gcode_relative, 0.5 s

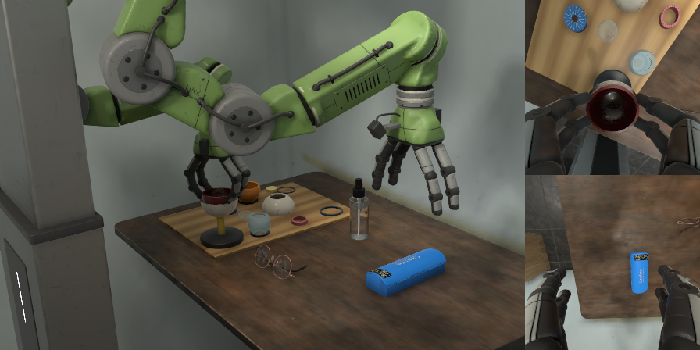R 419 -298 228, 0 0 -100, 0 100 0, 126, tips 18 -74 147, 18 74 147, -18 74 147, -18 -74 147. L 296 176 115, 0 0 -100, 48 -88 0, 59, tips 19 38 143, 18 -37 141, -18 -36 141, -18 37 141. Base. Camera -396 -1189 679, 48 82 -33, 85 -52 -5

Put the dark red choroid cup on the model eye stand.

T1 G91 G1 X0.4 Y0.1 Z-0.1
T2 G91 G1 X2.7 Y2.8 Z11.6 A0.1 B0.0 C0.8 S62.6
T2 M100 (thumb) 0.1 8.8 4.8
T2 M100 (index) 0.0 -13.1 5.7
T2 M100 (middle) 0.0 -11.7 5.1
T2 M100 (ring) 0.0 13.4 5.6
